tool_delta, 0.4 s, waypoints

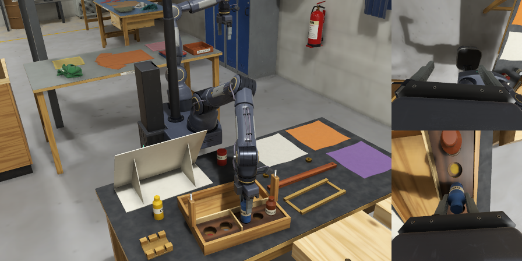R 149 946 1122, -1 100 0, 36 0 -93, 38. L 145 577 2228, 0 100 0, 40 0 -92, 110. Base. Camera 1060, -2 48 88, 100 4 0

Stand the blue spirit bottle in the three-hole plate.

R500501507500500500497 L500500500500500500500 B500500500
